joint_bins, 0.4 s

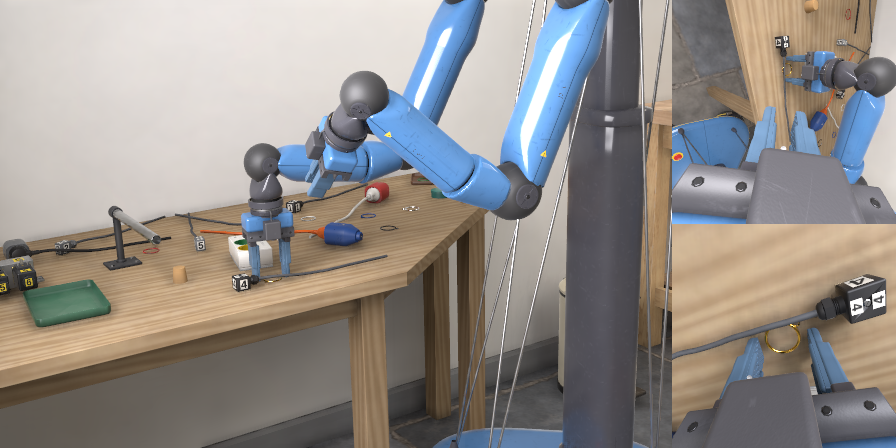R joints -9 21 78 0 -98 -82, 557 -140 14, 0 0 -100, 100 1 0, 50. L joints 3 16 116 46 -112 18, 519 89 236, 19 -66 -73, -14 -75 64, 20. Torso joints 670. Base. Camera 931 1516 573, -29 -92 -27, -95 31 -5

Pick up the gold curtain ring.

128 128 125 128 130 128 89 128 128 127 128 128 128 53 128 128 128 128
